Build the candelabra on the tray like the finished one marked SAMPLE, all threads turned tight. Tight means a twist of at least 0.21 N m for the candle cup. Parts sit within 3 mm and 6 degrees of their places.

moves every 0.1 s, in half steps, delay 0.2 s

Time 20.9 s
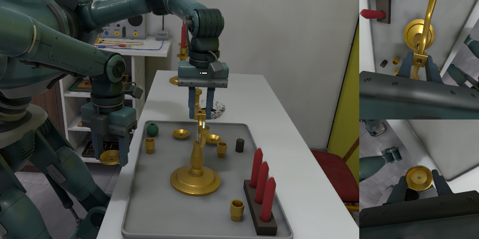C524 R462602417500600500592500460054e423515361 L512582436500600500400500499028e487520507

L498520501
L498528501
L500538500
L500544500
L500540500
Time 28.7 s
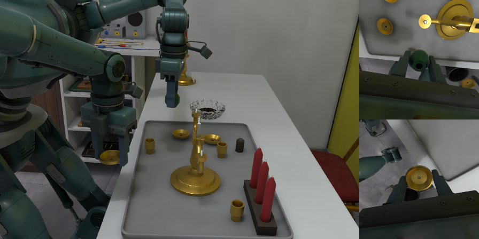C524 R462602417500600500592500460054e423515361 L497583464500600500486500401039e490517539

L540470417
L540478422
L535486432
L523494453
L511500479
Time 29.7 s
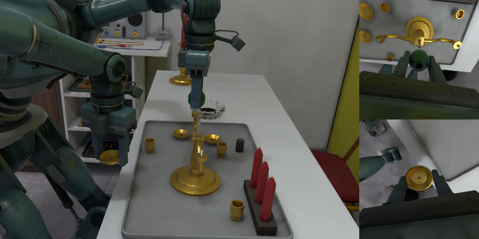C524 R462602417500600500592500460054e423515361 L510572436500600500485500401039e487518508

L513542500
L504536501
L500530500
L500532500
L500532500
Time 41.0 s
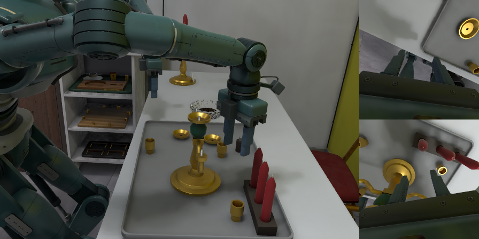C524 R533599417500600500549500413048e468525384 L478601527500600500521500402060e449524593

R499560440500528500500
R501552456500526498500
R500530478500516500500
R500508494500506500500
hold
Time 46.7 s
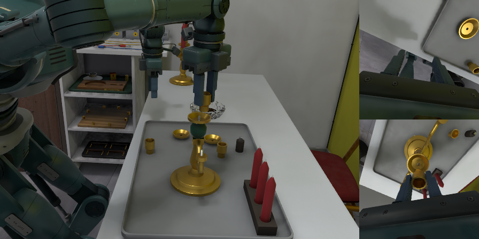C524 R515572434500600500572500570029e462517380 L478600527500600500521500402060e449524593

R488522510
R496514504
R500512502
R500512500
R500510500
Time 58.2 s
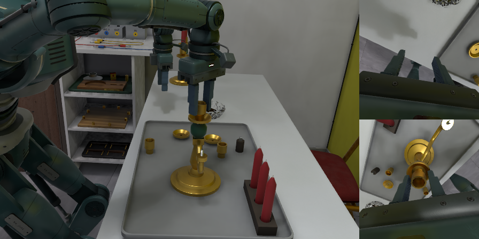C524 R513579436500600500445500416037e462514381 L486601545500600500525500403060e439528601

R500500500498390500500
R500500500498390500500
R500500500500388500500
R500500500500388500500e500510496
R500500500500390500500
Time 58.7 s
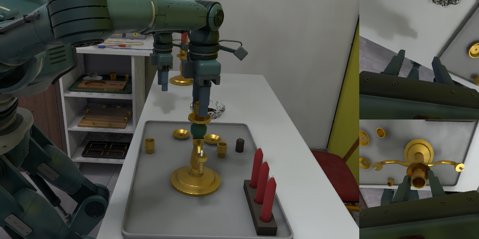C524 R513579436500600500534500406037e463517380 L486601545500600500525500403060e439528601

R500500500500390500500
R500500500500390500500
R500500500500388500500e502508498
R500500500500388500500
R500500500500390500500
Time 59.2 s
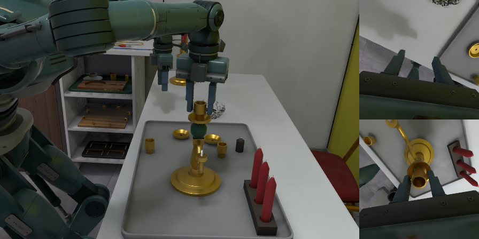C524 R513579436500600500600500493037e463521379 L486601545500600500525500403060e439528601

R500500500500390500500
R500500500500390500500e500506498
R500500500500388500500
R500500500500388500500
R500500498500390500500
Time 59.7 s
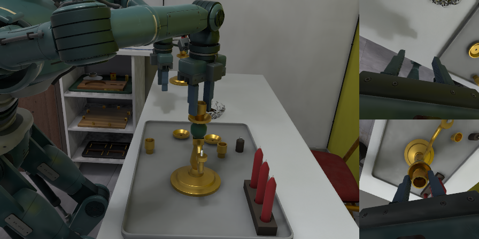C524 R513579436500600500556500583037e464523379 L486601545500600500525500403060e439528601

R500500500500390498500e500504498
R500500500500390498500
R500500500498396500500
R500502500498436500500
R500500500
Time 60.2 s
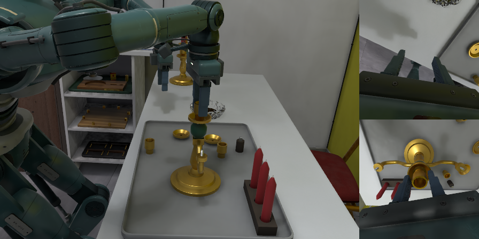C524 R513579436500600500458500591037e464526378 L486601545500600500525500403060e439528601

hold
R500500500500500500500
R500500500
R500500500500508500484
R500500500502546500500
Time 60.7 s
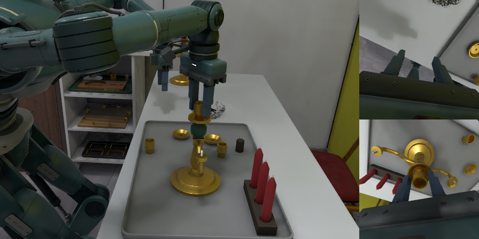C524 R513579436500600500441500581037e465526378 L486601545500600500525500403060e439528601

R500500500502588500500e496486500
R502500498500608500500
R502500498500612502500
R502500498500610500500
R502500498500612500490
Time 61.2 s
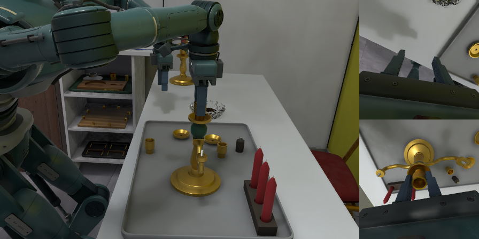C524 R512579436500600500512500599029e464524379 L486601545500600500525500403060e439528601

R502500498500612500500e496488500
R502500496500612500500
R500500496500612500500
R500500496500612500500e496488500
R500500496502612500500
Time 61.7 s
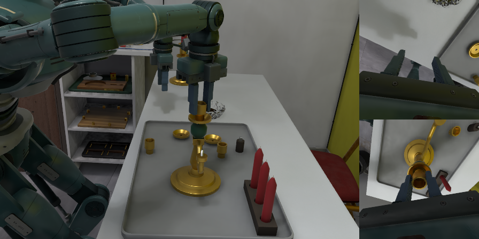C524 R513579436500600500587500549029e464522379 L486601546500600500525500403060e439528601

R500500496502612500500
R500498496500610500500e496486502
R500498496500610500500
R498498496500612500500
R498498498500612500500e494484502
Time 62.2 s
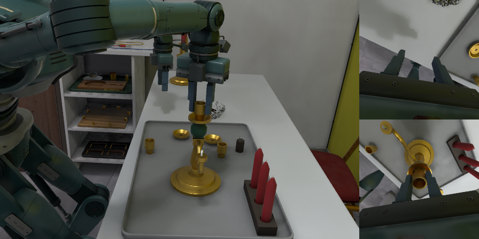C524 R513579436500600500581500441029e463519380 L486601545500600500525500403060e439528601

R498498498500610500500
R496498498500610500500
R496498498502612500500
R496498500502612502500e496482506
R496498500502610502500
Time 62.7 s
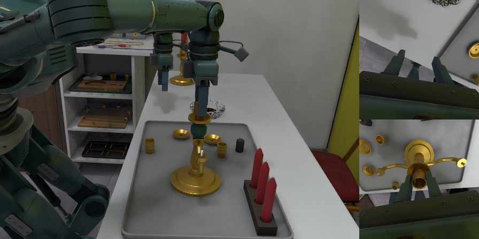C524 R513579436501600500490500401029e462515381 L486601545500600500525500403060e439528601

R496498500502612502500
R496498500502612500500
R496498502502612500500e496480508
R498498502502610500500
R498498502502610500500
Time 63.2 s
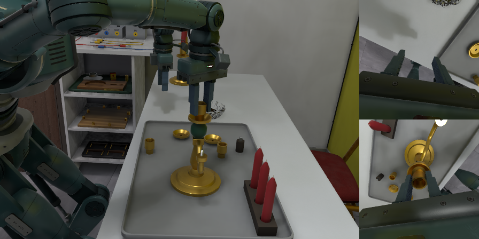C524 R513579436500600499409500459029e461511383 L486601545500600500525500403060e439528601

R498498502502612500500
R498498502502604500500
R500498502502564500500e494484508
R500498502502524500500
hold
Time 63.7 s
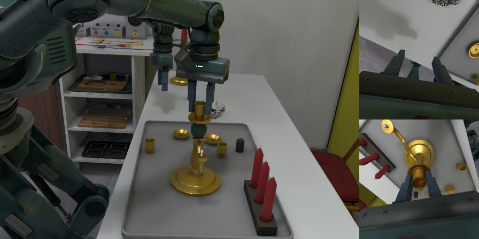C524 R513579436499600499411500545029e460506385 L486601545500600500525500403060e439528601

hold
R500498502502452500510
R500498502502406500509
R500498502502390500500
R500502498500390500500
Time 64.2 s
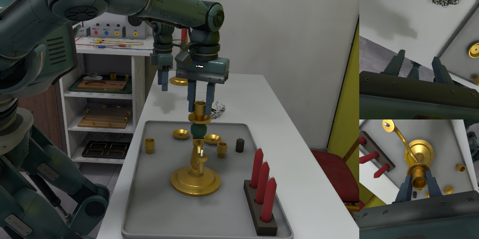C524 R513579436500600500401500515038e461508384 L486601545500600500525500403060e439528601

R500502498500390498500
R500500500500388498500e502512494
R500500500500390500500
R500500500498390500500
R500500498498390500500
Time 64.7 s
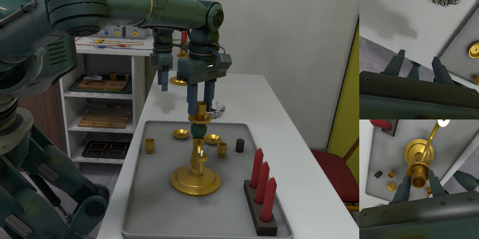C524 R513579436500600500437500422038e462513382 L486601545500600500525500403060e439528601

R500500500500390500500
R500500500500388500500e502510496
R500500500500388500500
R500500500500390500500
R500502500500390500500
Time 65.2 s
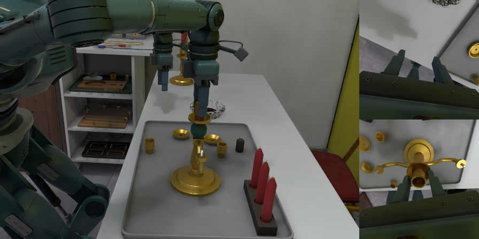C524 R513579436500600500526500403038e463516381 L486601545500600500525500403060e439528601

R500500500500390498500e500508496
R500500500500388500500
R500500500500390500500
R500500498500390500500
R500500500500388500500e502508498
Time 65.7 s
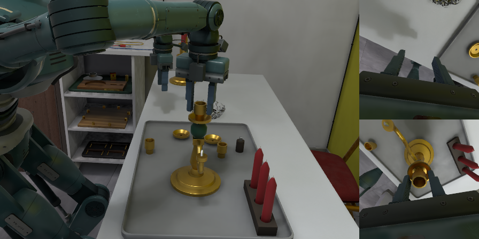C524 R513579436500600500599500483038e463520379 L486601545500600500525500403060e439528601

R500500500500388500500
R500500500500390500500
R500500500500390500500
R500500500500388498500e502504500
R500500500498390500500
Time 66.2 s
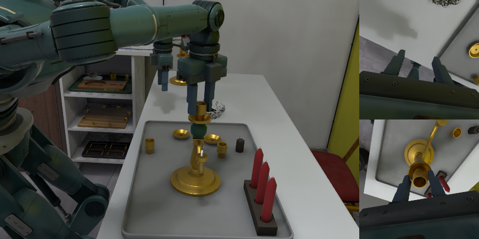C524 R513579436500600500564500577038e464524379 L486601545500600500525500403060e439528601

R500500500498390500500
R500502500500390500500
R500500500500390500500e500506498
R500500500500396500500
R500500500500436500500
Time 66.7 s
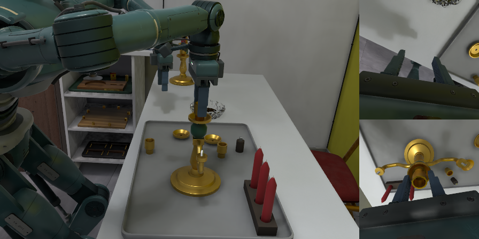C524 R513579436500600500466500594038e465526378 L486601545500600500525500403060e439528601

R500500498500478500500
R500500500500496500500
hold
R500500500500508500483
R500500500500546500500
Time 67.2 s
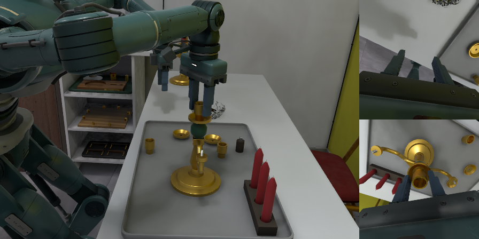C524 R513579436500600500441500581038e465526378 L486601545500600500525500403060e439528601

R500500500500588500500
R500500500500608500500e496488500
R500500500500610500500
R500500500500610500500
R500498498500612500490e496488500
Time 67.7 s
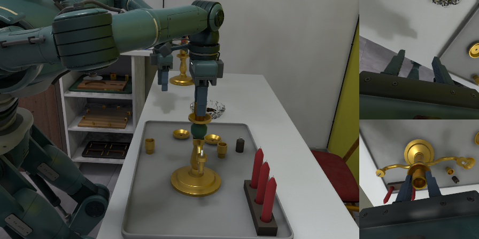C524 R513579436500600500512500599028e464524379 L486601545500600500525500403060e439528601

R500498498500612500500
R500498498502612500500
R500498498502610500500
R500498498502610500500e496484502
R500498498502610500500
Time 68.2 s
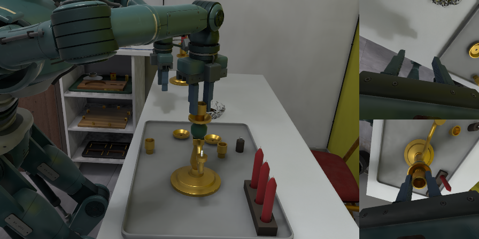C524 R513579436500600500592500540028e464522379 L486601545500600500525500403060e439528601

R500498498502612500500
R500498498502612500500
R498498498502610500500
R498498498502612500500e496486502
R498498498502610500500
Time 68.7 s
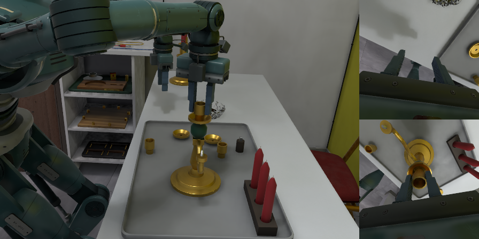C524 R513579436500600500586500450028e463520380 L486601545500600500525500403060e439528601

R498498498500612500500
R498498500500612500500e496484504
R498498500502610500500
R498498500502610500500
R498498500502610500500e494482504
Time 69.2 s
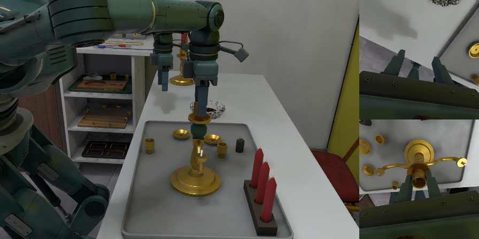C524 R513579436500600500490500401028e462515381 L486601545500600500525500403060e439528601

R498498500502612500500
R498498500502612500500
R498498502502610500500
R498498502502610500500e494480508
R498498502502610500500
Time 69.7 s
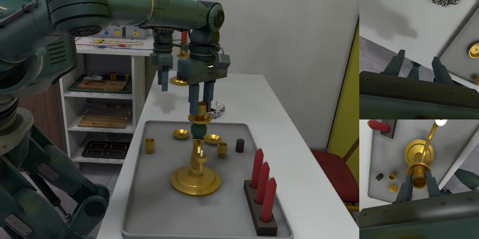C524 R513579436500600499409499459028e462511382 L486601545500600500525500403060e439528601

R498498502502610500500
R500498502502604500500
R500498502502564500500
hold
R500498502502504498500
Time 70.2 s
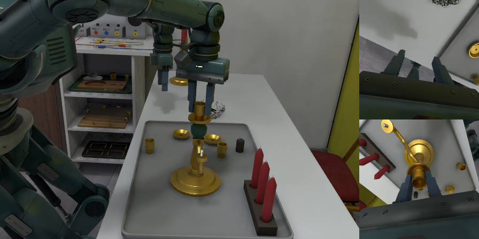C524 R513579436499600499410500543028e461507384 L486601545500600500525500403060e439528601

hold
hold
R500498502500452498510
R500498502500406498500
R500498500500390500500e502514490
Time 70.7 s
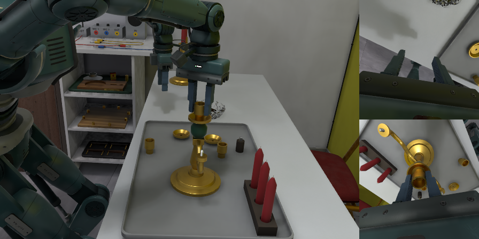C524 R513579436500600499406500535030e461508384 L486601545500600500525500403060e439528601

R500500498500390500500
R500500498500390500500
R500500500500390500500
R500500500500390500500e502514494
R500500500500388500500
